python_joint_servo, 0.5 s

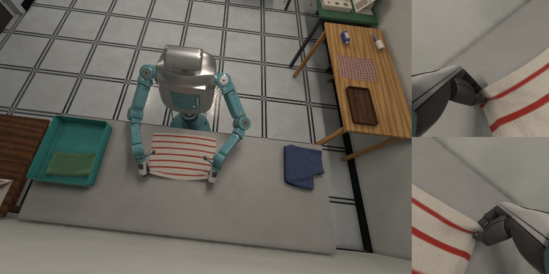R joints 50 20 -32 74 29 -69 25, 638 -197 839, -5 13 -99, 100 1 -5, 0, tips 16 41 124, 21 54 124, 4 48 125. L joints 65 36 -63 74 49 -55 40, 637 228 839, -5 -14 -99, -100 0 5, 0, tips 10 -41 125, 17 -49 125, 4 -51 126. Torso joints 291. Base. Camera 896 150 2195, -39 2 -92, -10 99 6
right.servo_j([0.879, 0.352, -0.550, 1.291, 0.505, -1.206, 0.443])
right.gripper.move(0.000)
right.move_thumb(0.016, 0.041, 0.124)
right.move_index(0.021, 0.054, 0.124)
right.move_middle(0.004, 0.048, 0.125)
left.servo_j([1.130, 0.629, -1.106, 1.292, 0.852, -0.967, 0.699])
left.gripper.move(0.000)
left.move_thumb(0.010, -0.041, 0.125)
left.move_index(0.017, -0.049, 0.125)
left.move_middle(0.004, -0.051, 0.126)
torso.move(0.291)
base.move(0.000, 0.000, 0.000)

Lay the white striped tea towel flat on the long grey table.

right.servo_j([0.998, 0.282, -0.560, 1.034, 0.567, -1.226, 0.351])
right.move_thumb(0.017, 0.058, 0.117)
right.move_index(0.020, 0.045, 0.121)
right.move_middle(0.004, 0.043, 0.122)
left.servo_j([1.195, 0.517, -1.109, 1.038, 0.989, -1.016, 0.517])
left.move_thumb(0.017, -0.063, 0.117)
left.move_index(0.020, -0.037, 0.120)
left.move_middle(0.005, -0.044, 0.122)
